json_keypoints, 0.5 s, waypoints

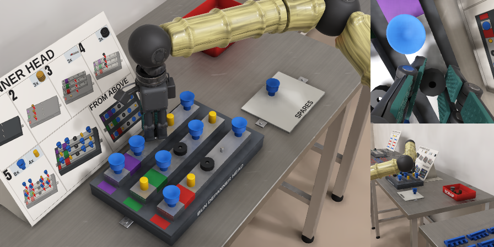R 759 -193 945, 0 0 -100, 57 -82 0, 27. Base. Camera 343 642 1871, 27 -66 -70, -93 -38 0
{"arm": {"points": [759.0, -192.8, 1064.5, 745.4, -173.7, 944.5, 772.3, -212.4, 944.5]}, "base": [0.0, 0.0, 0.000]}

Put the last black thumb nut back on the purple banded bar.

{"arm": {"points": [759.3, -193.3, 1055.6, 748.6, -178.4, 935.6, 769.6, -208.6, 935.7]}, "base": [0.4, 0.1, 0.000]}
